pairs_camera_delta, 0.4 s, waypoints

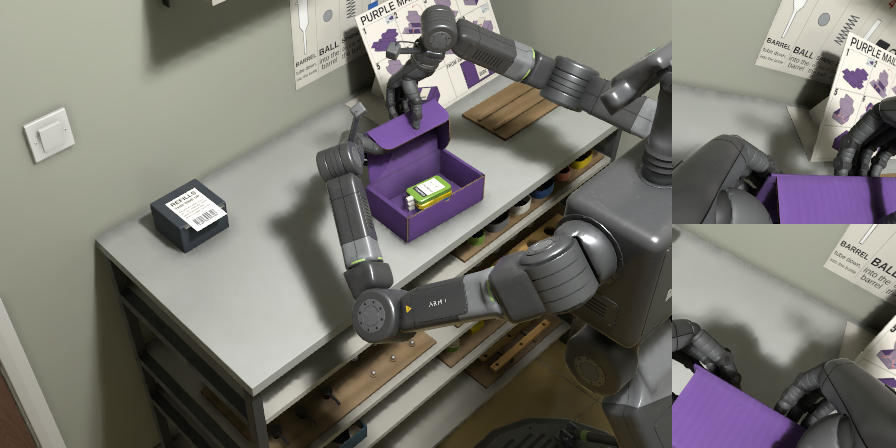R 147 -216 1814, 11 93 35, -57 -23 79, 40, tips 15 17 125, 21 72 125, 4 72 126, -13 71 122, -27 72 109. L 95 -162 1814, 75 3 66, 60 38 -70, 9, tips 14 -35 123, 21 -58 124, 4 -60 124, -13 -61 122, -27 -61 109. Base. Camera 2177, -3 -73 -68

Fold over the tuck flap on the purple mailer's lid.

R: position x=+0 y=+1 z=+2 rotation rx=+0.1 ry=+0.0 rz=+0.0 grip=-7 thumb thumb_x=+0 thumb_y=+7 thumb_z=-1 index index_x=+0 index_y=+0 index_z=+0 middle middle_x=+0 middle_y=+1 middle_z=+0 ring ring_x=+0 ring_y=+1 ring_z=+0 little little_x=+0 little_y=+3 little_z=+0 | L: position x=-1 y=+11 z=+1 rotation rx=+0.0 ry=-0.3 rz=+0.4 grip=+26 thumb thumb_x=+2 thumb_y=+16 thumb_z=+1 index index_x=+0 index_y=-11 index_z=+1 middle middle_x=+0 middle_y=-10 middle_z=+1 ring ring_x=+0 ring_y=-11 ring_z=-1 little little_x=+0 little_y=-12 little_z=+0 | base forward=+0 left=+0 turn_left=+0.0
